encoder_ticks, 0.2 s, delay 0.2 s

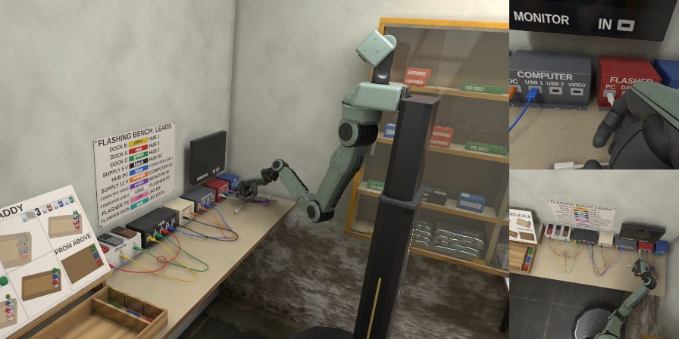R joints 29 15 97 34 -80 -3, 639 -130 57, 11 48 -87, 98 -22 0, 9, tips 22 36 128, 24 74 130, 8 53 89, -14 48 79. Torso joints 604. Base. Camera -286 1391 817, 47 -83 -31, -85 -51 7
2381,2217,3154,2433,1134,2015,9,22,36,128,24,74,130,8,53,89,-14,48,79,604,0,0,2048

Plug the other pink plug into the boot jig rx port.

2373,2123,3303,2268,1186,2241,7,22,37,129,24,75,130,8,53,90,-14,48,80,604,0,0,2048
